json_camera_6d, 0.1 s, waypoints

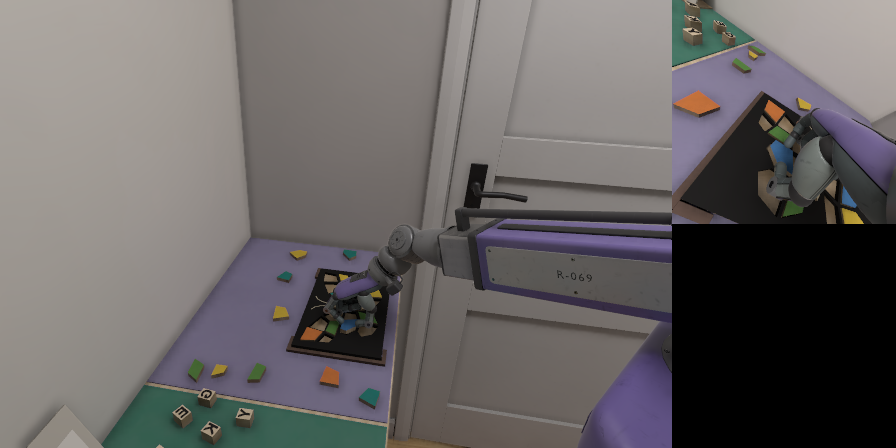R 28 219 937, -2 93 37, -97 -11 22, 6, tips 17 27 105, 19 66 105, 7 32 70, -8 28 64, -17 31 57. Base. Camera 650, 2 -88 -47
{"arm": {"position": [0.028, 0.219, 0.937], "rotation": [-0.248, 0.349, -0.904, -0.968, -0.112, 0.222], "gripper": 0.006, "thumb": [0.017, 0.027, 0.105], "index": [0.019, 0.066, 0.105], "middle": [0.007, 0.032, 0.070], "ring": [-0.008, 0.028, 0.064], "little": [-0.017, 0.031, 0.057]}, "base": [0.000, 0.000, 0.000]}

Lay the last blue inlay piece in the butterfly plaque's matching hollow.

{"arm": {"position": [0.028, 0.219, 0.938], "rotation": [-0.248, 0.349, -0.904, -0.969, -0.108, 0.224], "gripper": 0.000, "thumb": [0.017, 0.032, 0.102], "index": [0.019, 0.058, 0.101], "middle": [0.007, 0.032, 0.071], "ring": [-0.008, 0.029, 0.063], "little": [-0.016, 0.031, 0.058]}, "base": [0.000, 0.000, 0.000]}
